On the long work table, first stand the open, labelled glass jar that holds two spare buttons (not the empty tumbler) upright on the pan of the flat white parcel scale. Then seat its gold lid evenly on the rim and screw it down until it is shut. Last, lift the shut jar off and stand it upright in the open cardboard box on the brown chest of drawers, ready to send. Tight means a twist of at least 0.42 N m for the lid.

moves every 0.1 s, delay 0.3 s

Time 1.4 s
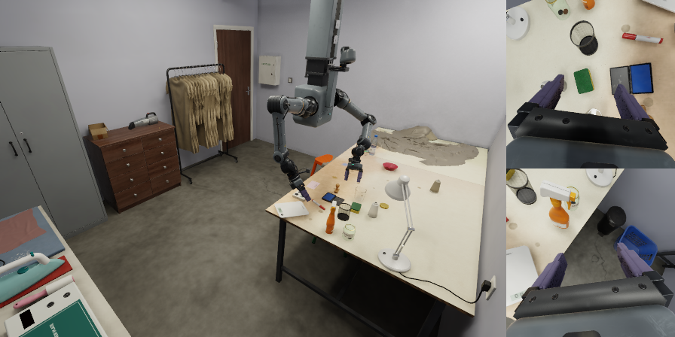C527 R579704560553580471502465406094e532575589 L680726646480586452447531579094e731642741

hold
R505500500501504500500 L500501501501495502500
R514499500504509500500 L501501504503486506500
R526498500507516500500 L502502507506475511500
R536498499509523500500 L502503508508466515500
R542498500509527499500 L502503510508461518500
R545498500509529499500 L502503511508458519497
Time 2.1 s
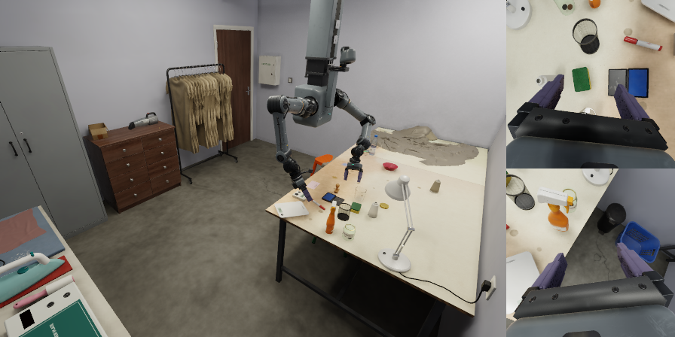C527 R583704560550581470492469405094e532574589 L680726647482586452433525570094e731643743

R545498500508530499500 L502504511508458519500
R544497499506530498500 L502504510507458518500
R542497500505530497500 L503503510507459518500
R541497500504529497500 L503503510506460518500
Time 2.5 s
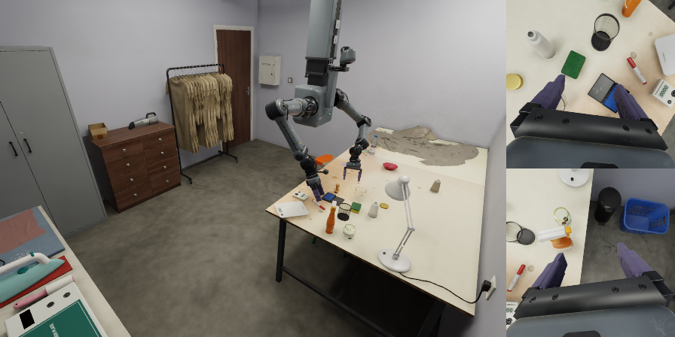C527 R602703560537585463453483413094e530581589 L681727652486587453402495519091e727649750

R541497499503529497500 L502503510505459517500
R542498500502530497500 L502504511504458517500
R541498501501527496500e567563494 L502503510504460517500
R532498501500518497500e555518484 L503502507503469513500
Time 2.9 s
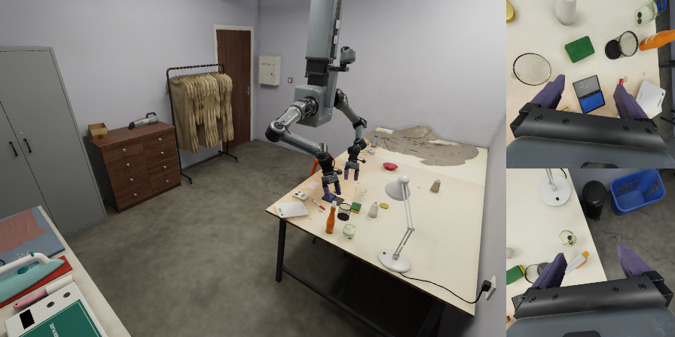C527 R621702560522587456419491442094e530612588 L682729656491588454415469458091e722654757

R519499500500512499500e540484476 L501502504501477509500
R513500500500511499500e534471474 L499502504501480508500
R512500500499511499500e534469477 L500502506501480509497
R514499500499511498500e536469481 L502502507501471512500
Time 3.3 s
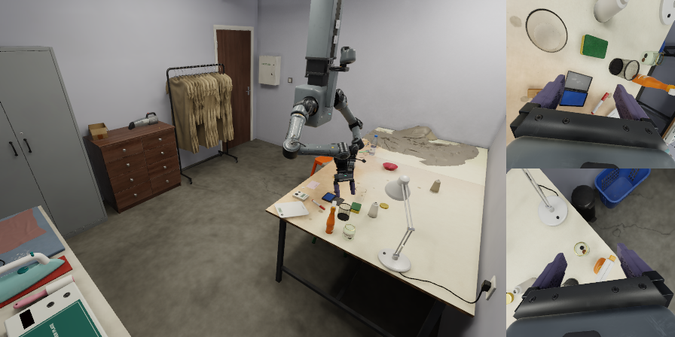C527 R637700561511586451404497472094e554637586 L683730660496589454457457420091e716658763

R515499499499511498500e537470484 L502503510502461516500
R509499499500507499500e525480491 L501503511501457518500
L502503511500456518500
L502504511499456518500
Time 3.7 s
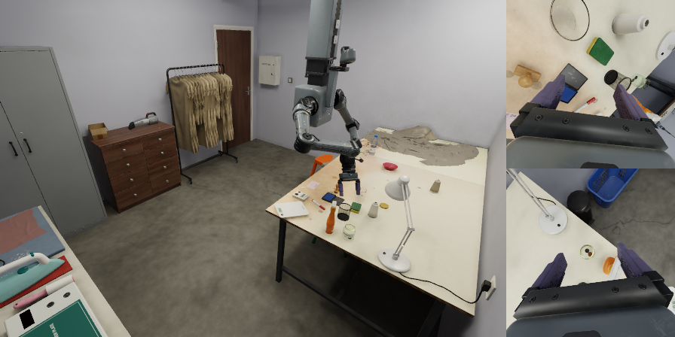C527 R643700561506585448401500489094e569623576 L683731663500589455500455411088e711661768

L502504510499456518500
L503503510499456518500
L502503510497456518497
L502503511497456517500
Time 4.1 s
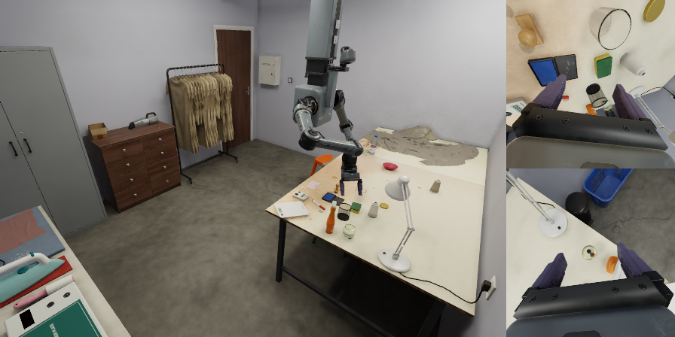C527 R644700561504586448400500493094e576618574 L684733668505589455567464435088e701665776

L502503511497457517500
L502503509496461515500
L502503508496466513500
L502502507497473510500
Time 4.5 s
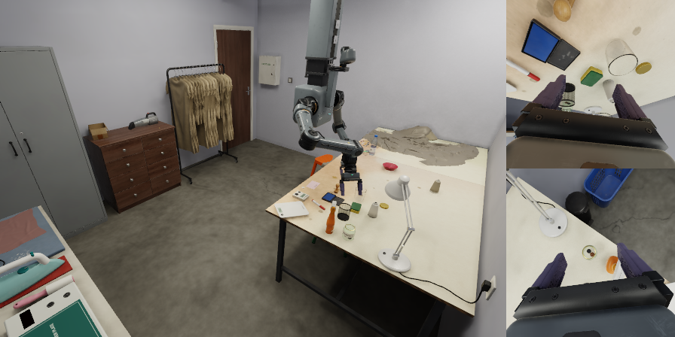C527 R644700561504586448400500493094e576618574 L685734673510590457599487496085e688668784

L501501505497480507500
L501500502498489504500
hold
hold
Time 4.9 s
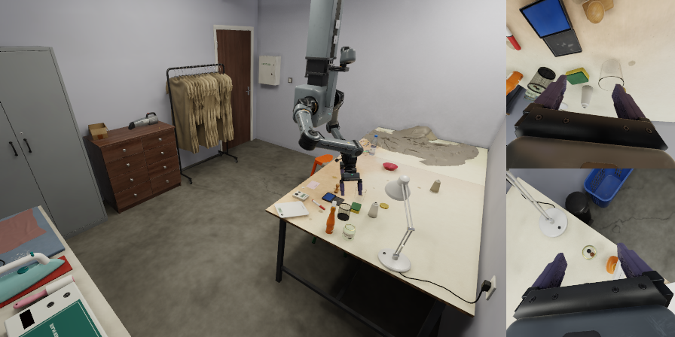C527 R644700561504586448400500493094e576618574 L685735676514589457590506543085e676670788

hold
hold
B503504496
B508511488
B514520478
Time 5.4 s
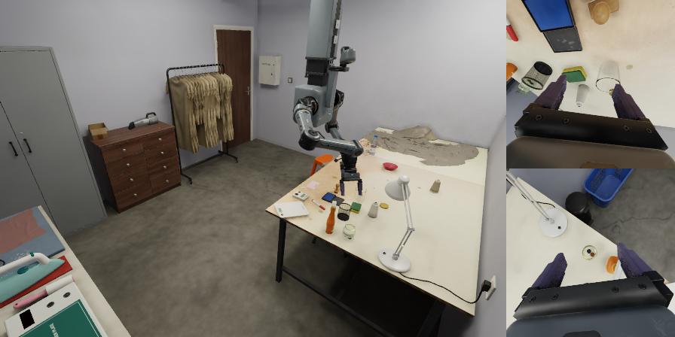C527 R644700561504586448400500493094e576618574 L685735676515589457587509548085e674670789

B521528470
B527535462
B531541456
B534546451
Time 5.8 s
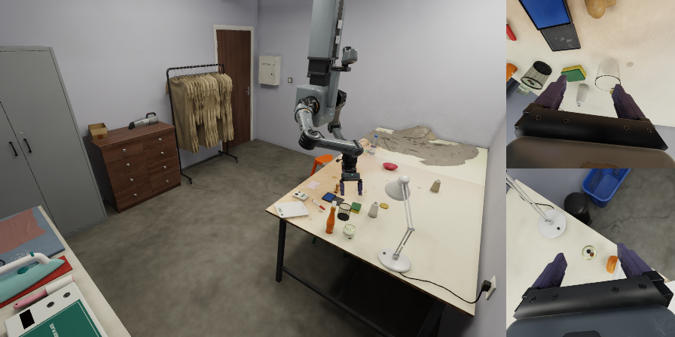C527 R644700561502586448400500496094e576618577 L689735675513589457589509545085e682670788

B537549447
B540551444
B541552443
B539551443
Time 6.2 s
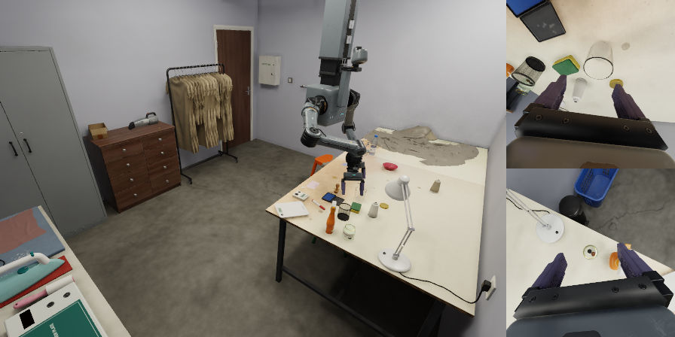C527 R646700562495586448400500509094e581618587 L706735669507589455594509533085e714670782

B537549446
B535545450
R500500499 B532541455
B527535461
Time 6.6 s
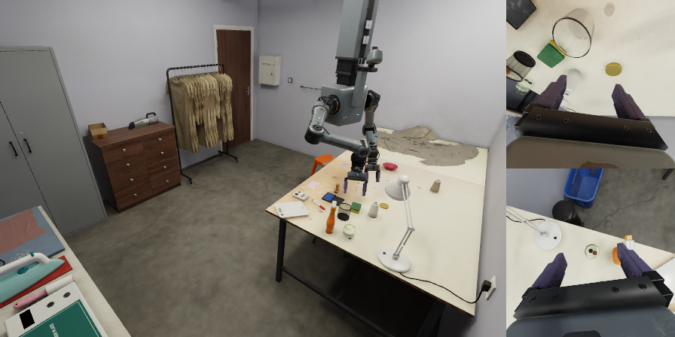C527 R649700563487586450404501527094e589618599 L727735658500589455598508516085e754670768

B521529469
B515521477
B509513486
hold
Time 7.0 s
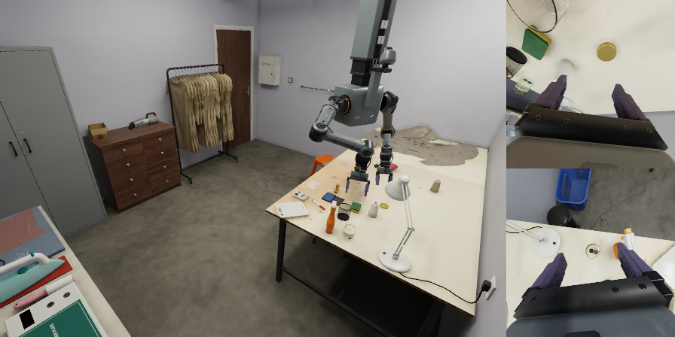C527 R651700563480586452408501540094e596618607 L742735646493589455600508501085e784670751

hold
R499502500 L499502500501500500500 B500500500
R499510497e501499499 L501511498505500499500
R500519494e502499498 L503523496510500497500
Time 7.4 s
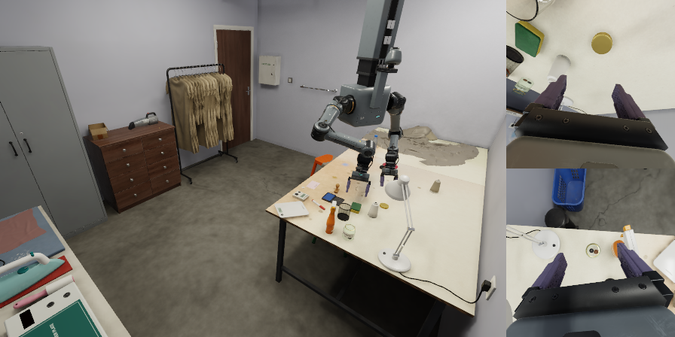C527 R652700563477586453410500545094e599618610 L746735642491589456600509497085e793670745

R498530492e504505499 L502536495517499496500
R497540490e503515503 L502544495521499496500
R496545489 L502543496520500496500
R497547490 L502537498517500496500
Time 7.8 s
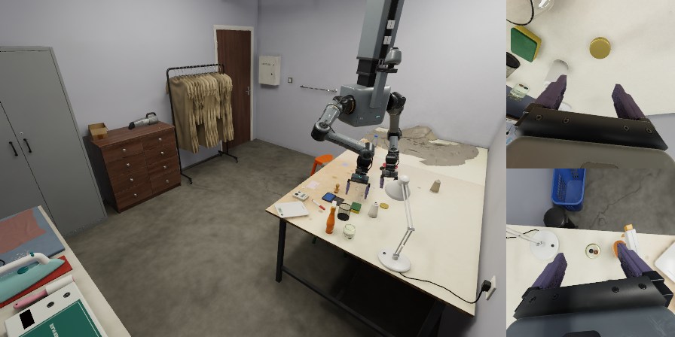C527 R651704562477586454411500545094e600618609 L746740641493593463600507497085e789672742

R498548491500499500500 L501529500513500497500
R498547492 L501520501509500498500
R498542495 L501510501505500498500
R499535497 L501503500
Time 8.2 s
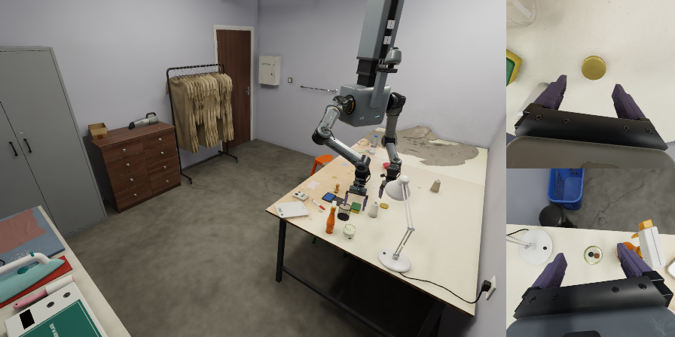C527 R650724557477586454411500545094e603626610 L747759639498600491600502499085e774680726

R500527498
R500520499
R500511500
hold
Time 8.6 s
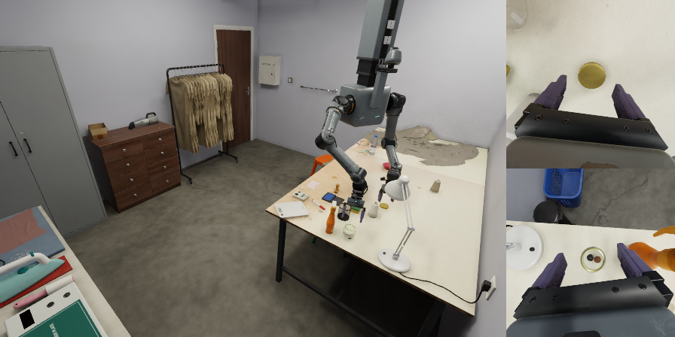C527 R649742554477586454410499544094e609633610 L747765640500600500600500500085e771680721

hold
hold
R501507500 L500505501
R502515500499500500500 L500511501500499500500
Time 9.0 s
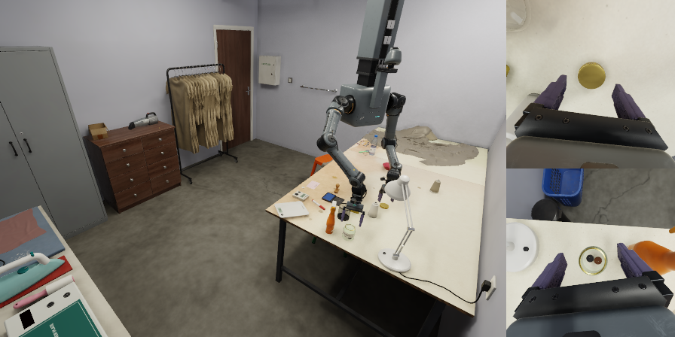C527 R649748554477586454410500544094e612636611 L747765640500600500600500500085e771680721

R502524501 L501516501
R501528500 L501518501
R500527500 L500517501500500501500
R500523500 L500515500
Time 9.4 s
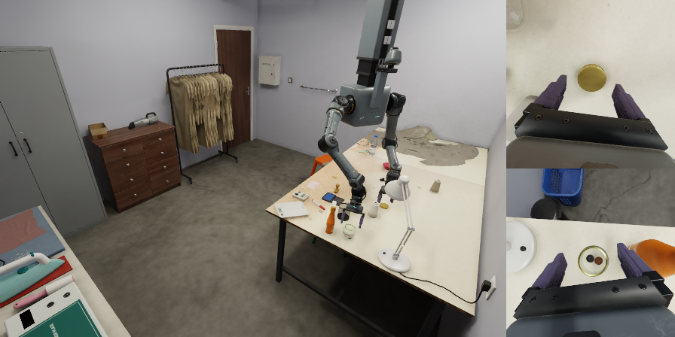C527 R650752554477585453410500544094e614638611 L747768640500600500600500500085e772680720

R500517500 L500512500
R501512500 L500508500
R500506500 L500504500
hold
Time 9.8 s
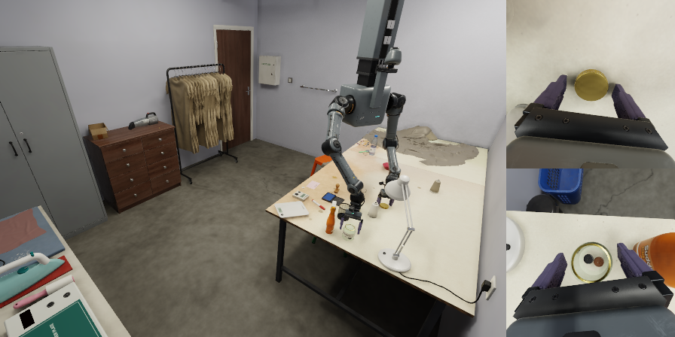C527 R650764554477585453410500544094e621645613 L748775640499600500600501500085e772680717

hold
R500499500500500500460 L499500500500500500460
R500500500500500500460 L500500500500500500460
R500500500500500500460 L500500500500500500460
R500500500
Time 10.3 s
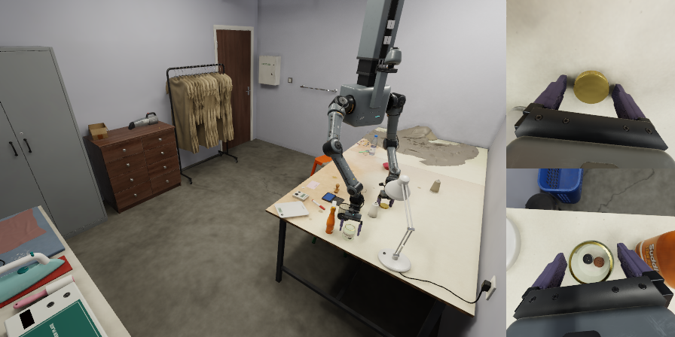C527 R650766554477585453410500544094e623647613 L748777640499600500600501500085e772680716

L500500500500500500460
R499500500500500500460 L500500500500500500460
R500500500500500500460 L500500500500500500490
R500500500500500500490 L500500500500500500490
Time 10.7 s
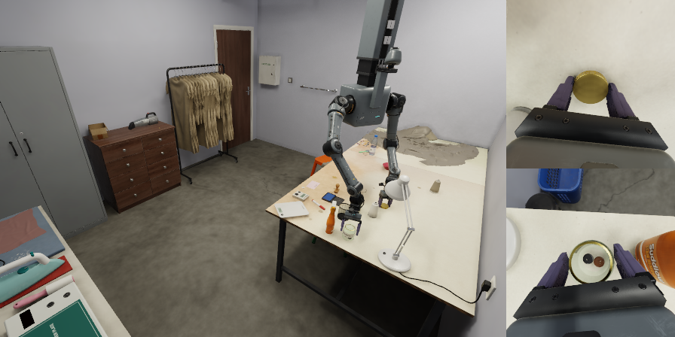C527 R650766554477585453410500544074e623647613 L748777640499600500600501500061e772680716

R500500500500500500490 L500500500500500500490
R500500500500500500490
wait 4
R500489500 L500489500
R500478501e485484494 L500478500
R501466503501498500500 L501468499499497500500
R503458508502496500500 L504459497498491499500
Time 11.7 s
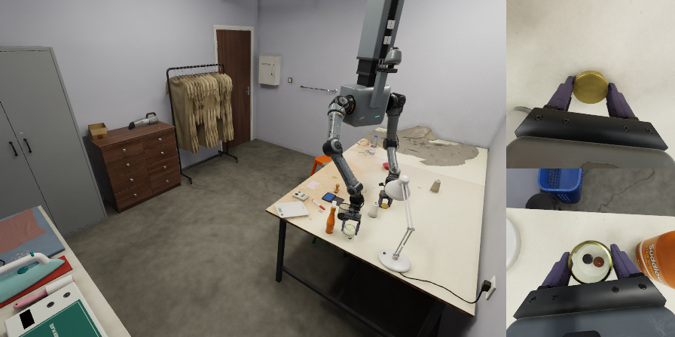C527 R650765554477585453410500544071e623647613 L748776640499600500600501500060e772680716

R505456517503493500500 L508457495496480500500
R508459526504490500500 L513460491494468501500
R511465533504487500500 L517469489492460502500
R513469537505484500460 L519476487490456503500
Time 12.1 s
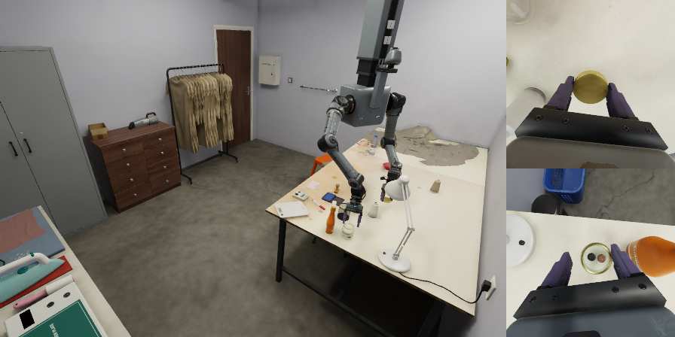C527 R651749557479586453408500540072e613638611 L749760639500600497599500511060e771680723

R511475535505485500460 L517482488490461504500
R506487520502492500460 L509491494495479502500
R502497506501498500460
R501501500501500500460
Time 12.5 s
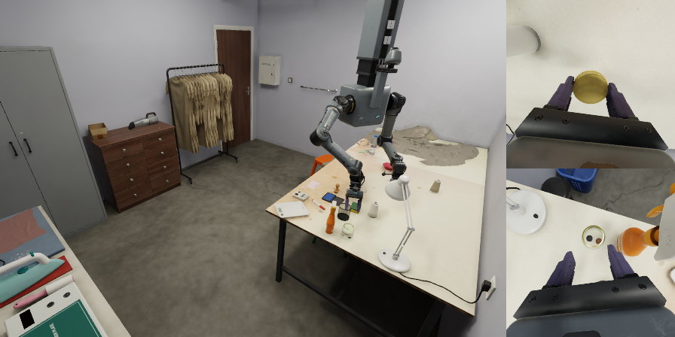C527 R655734572489589456402498520061e600628613 L757747635501599485576509565060e768680731

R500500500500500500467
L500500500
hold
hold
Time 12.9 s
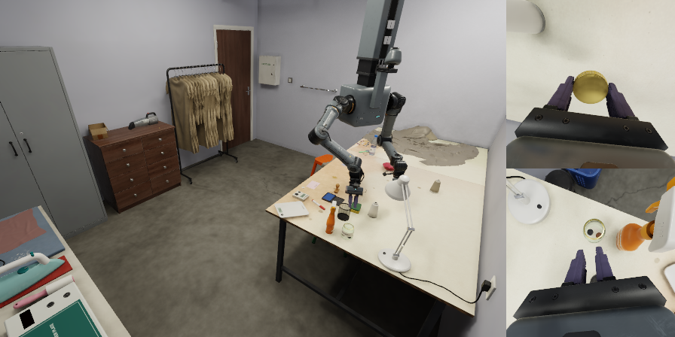C527 R656732575491590456401498516019e598626614 L758746634502598482568512573060e768679733

R497506493499503500518 L500500500
R493512485498507500540
R491518477498511500540
R489522472497513500540
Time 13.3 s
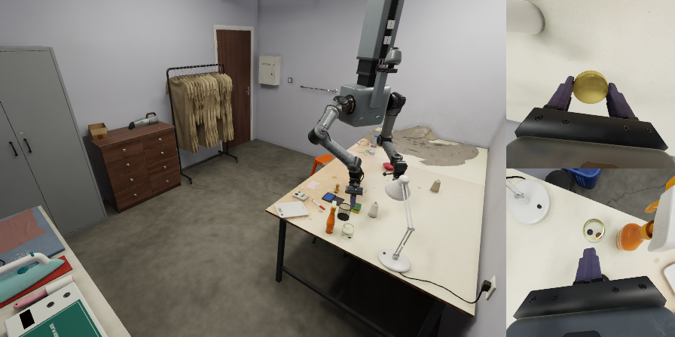C527 R656732575491589456401498516000e598626614 L758746634502598482568512573060e768679732

R489522473496512500540
R490520476496511500540
R491516481497509500540
R494510486498506500540
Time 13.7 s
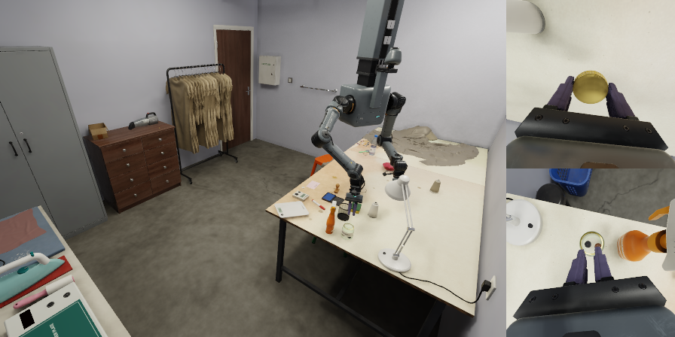C527 R652741564483588455405499533024e603630612 L758746634502598482568511573060e768679732

R497505493499503500533
hold
hold
hold
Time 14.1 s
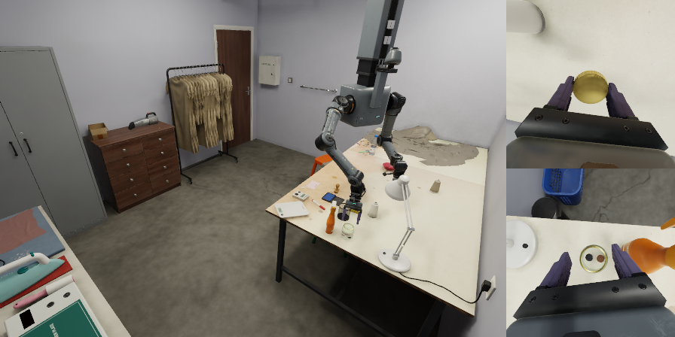C527 R649747556478586454410500544082e609635612 L758746634502598482568512572060e768679732

hold
R499505500499500501500
R499511499
R500518500
R500522500
